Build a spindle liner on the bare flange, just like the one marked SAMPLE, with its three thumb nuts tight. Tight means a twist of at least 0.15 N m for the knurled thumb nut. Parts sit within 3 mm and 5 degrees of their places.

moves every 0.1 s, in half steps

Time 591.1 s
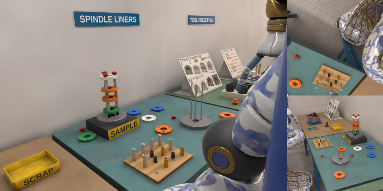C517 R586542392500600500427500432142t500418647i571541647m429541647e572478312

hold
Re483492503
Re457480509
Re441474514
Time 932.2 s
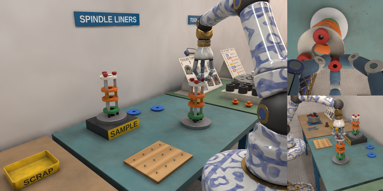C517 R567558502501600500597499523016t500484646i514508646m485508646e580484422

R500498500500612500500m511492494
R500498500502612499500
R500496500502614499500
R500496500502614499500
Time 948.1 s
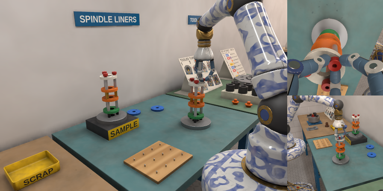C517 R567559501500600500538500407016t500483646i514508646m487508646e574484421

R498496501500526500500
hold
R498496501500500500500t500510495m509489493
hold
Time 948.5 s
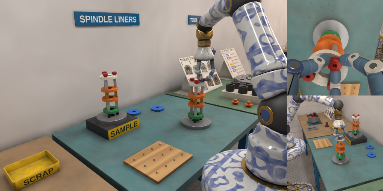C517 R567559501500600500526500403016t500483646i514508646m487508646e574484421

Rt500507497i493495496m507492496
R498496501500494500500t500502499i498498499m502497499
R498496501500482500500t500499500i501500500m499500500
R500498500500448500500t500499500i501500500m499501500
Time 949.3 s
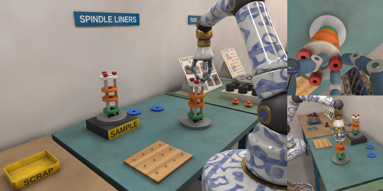C517 R567558502501600500590499455024t500479646i517510646m484510646e576483421

R500500500498392501500
R502500499500392500500m498501500e524500502
R502500499500392500500
R502498499498390501500i501501500m498501500
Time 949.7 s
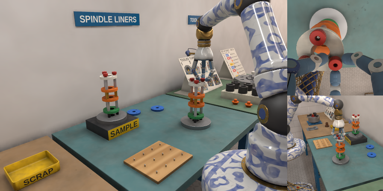C517 R567558501501600500595499532026t500479646i518510646m482510646e581484422

R498500501498390501500
R500500500498392501500m499500500
R500500500500392500500
R500500500500390500500t500499500
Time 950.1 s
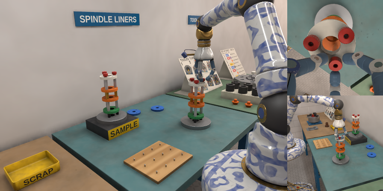C517 R567558502501600501544499590027t500479646i519511646m481511646e583484423

R500500500498392501500
R500500500498392501500
R500500500498392501500e525504506
R500500500500390500500
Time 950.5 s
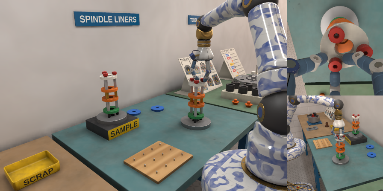C517 R567558501501600500467500595028t500478646i519511646m481510646e587485423

R501498502500390500500
R500498500500390500500
R500500500498392501500
R500500500498392501500
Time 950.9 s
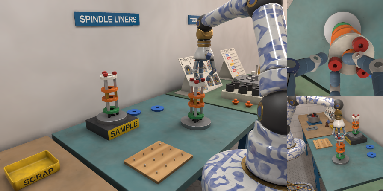C517 R567558502500600500410500543028t500478646i519511646m481510646e591485424

R500500500500392500500
R502500499500392500500e525508506
R502500499500398500500
R500500500500434500500
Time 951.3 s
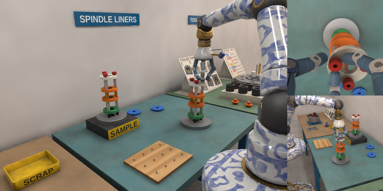C517 R568558502500600500404500471028t500478646i519511646m481510646e596487426

hold
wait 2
Rt500502500i499499500m501499500
Rt500504500i497498500m503498500
Rt500504500
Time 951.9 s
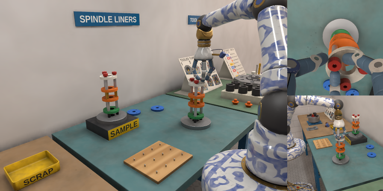C517 R567558501501600500406501467026t500479646i518511646m482510646e596487426

Rt500504500i497498500m503498500
Rt500504500i497498500m503498500
Rt500504500i497498500m504498500
Rt500499500i497498500m499501500
Rt500502499i498499499m503499499
Rt500507497i493496496m508495496
Rt500510496i491494495m511493495
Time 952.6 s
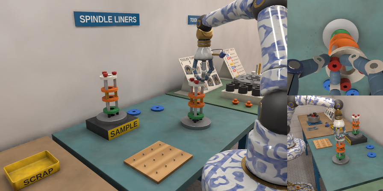C517 R567558501500600500406501467018t500483647i514508646m485509646e596487426

R500500500500506500500m510494495
R500500500500544500500
R500498500500586500500
R500498500500608500500i491495495m510492494
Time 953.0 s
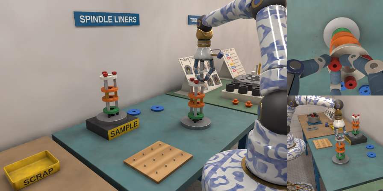C517 R567558502500600500400500497016t500484646i514508646m486509646e594486425

R500500500500612500500t500510495i489494494m511491493
R500498500500612500500t500511495i487493493m512490493
R500498500500612500500t500511494m512490492e485496495
R500498500502612499500
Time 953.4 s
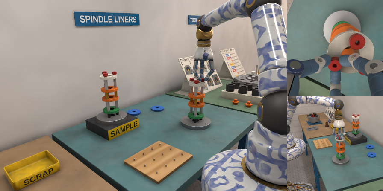C517 R567558502500600500429500571016t500484646i513508646m486509646e590485424

R502498499502612499500
R500498500500612500500
R500498500500612500500
R499498498500612500500
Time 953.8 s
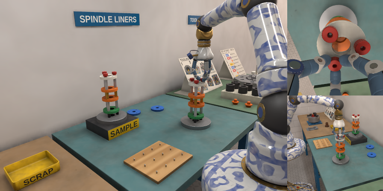C517 R567558502500600500503500600016t500484646i513508646m487509646e586484423

R501498497502612499500
R501498497500612500500e488498495
R499498498500612500500t500511495m511489493
R499498498500612500500
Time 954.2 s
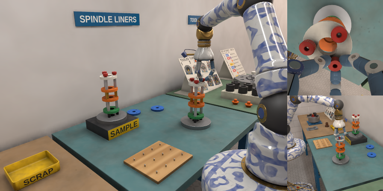C517 R567559502500600500574500567016t500484646i513508646m487509646e583484423

R499498498502612499500
R499498498502612499500
R499498498500612500500
R499498498500612500500
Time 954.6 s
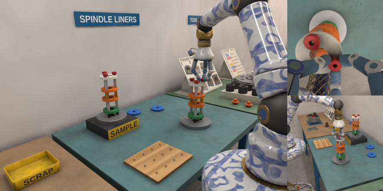C517 R567559502500600500600500492016t500484646i514508646m487509646e579484422

R499498498500612500500e487498498
R499498498500612500500
R500498500500608500500i485494492m510487493
R500498500500592500500t500508496i489498495m505489495
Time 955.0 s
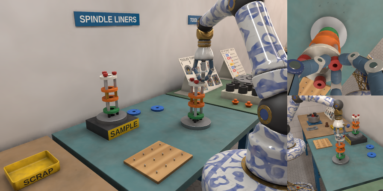C517 R567559501500600500564500423016t500484646i515506646m488509646e575483421

R500498500501568497500t500508497
R500498500499538498500i488499495m505491496
Rt500509496i485499494m508494496
R502498499500502500500t500510495i483498493m510493495
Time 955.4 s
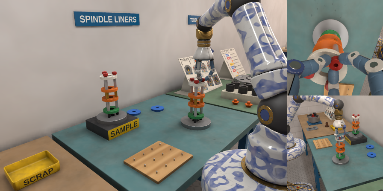C517 R567558502500600500536500407016t500484646i516506646m485505646e574484422

Rt500511494i482497491m512492493
Rt500508496i488497494m509494495
R501498497500494500500t500503499i496499498m503498498
R501498497500484500500t500499500i501500500m499500500
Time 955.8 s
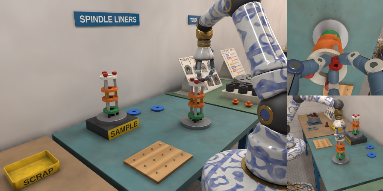C517 R567558502500600500539500408017t500484646i516506646m485506646e574484421

R501498497500448500500t500499500i501501500m499501500
R501500497500408500500t500498500i502501500m498501500
R500500500500388500500t500498500i502501500m498502500e523500503
R500500500500386500500t500494500i505503500m496503500
